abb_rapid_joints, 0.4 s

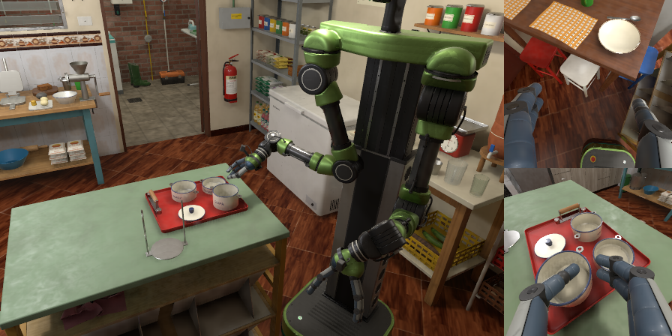R joints 81 -32 132 -118 84 -141, 280 -486 1008, 53 -62 -58, -76 -65 0, 23, tips 0 -21 145, 12 19 147, -12 19 147. L joints 7 3 112 41 -88 78, 587 207 1001, 56 5 -82, 0 -100 -6, 126, tips 0 75 145, 12 -74 147, -12 -74 147. Torso joints 710. Base. Camera 1281 497 1814, -66 -57 -48, -66 75 2
T_ROB_R: MoveAbsJ [81.2,-32.2,132.4,-118.4,83.6,-140.6], vmax, fine, tool0;
T_ROB_R: g_MoveTo 23.3;
T_ROB_R: Set_thumb [0.0,-20.9,145.4];
T_ROB_R: Set_index [11.5,19.5,146.6];
T_ROB_R: Set_middle [-11.5,19.5,146.6];
T_ROB_L: MoveAbsJ [6.9,2.7,112.3,40.8,-87.6,77.9], vmax, fine, tool0;
T_ROB_L: g_MoveTo 126.1;
T_ROB_L: Set_thumb [0.0,75.2,145.4];
T_ROB_L: Set_index [11.5,-74.1,146.5];
T_ROB_L: Set_middle [-11.5,-74.1,146.5];
Set_torso [710.3];
Set_base [0.0,0.0,0.0];

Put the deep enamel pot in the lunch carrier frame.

T_ROB_R: MoveAbsJ [79.6,-30.1,122.7,-118.3,79.1,-145.7], vmax, fine, tool0;
T_ROB_R: g_MoveTo 23.1;
T_ROB_R: Set_thumb [0.0,-20.7,145.9];
T_ROB_R: Set_index [11.5,19.6,146.3];
T_ROB_R: Set_middle [-11.5,19.6,146.3];
Set_base [0.0,0.1,0.0];
